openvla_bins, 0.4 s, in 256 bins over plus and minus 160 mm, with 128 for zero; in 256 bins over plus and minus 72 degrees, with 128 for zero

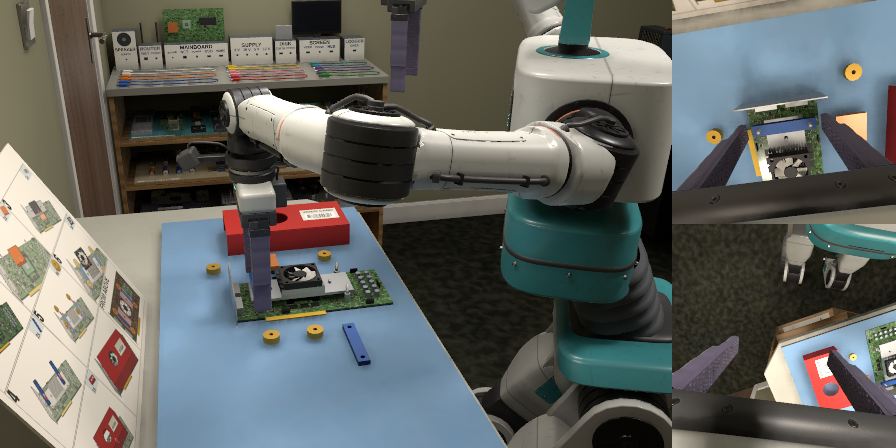R 123 -265 1228, 0 91 41, -26 40 -88, 128. L -115 86 1009, 0 91 41, -22 -41 89, 105. Base. Camera 1393, 0 -91 -41

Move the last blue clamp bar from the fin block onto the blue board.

128 128 128 128 128 128 255 128 129 129 128 128 128 154 128 128 128
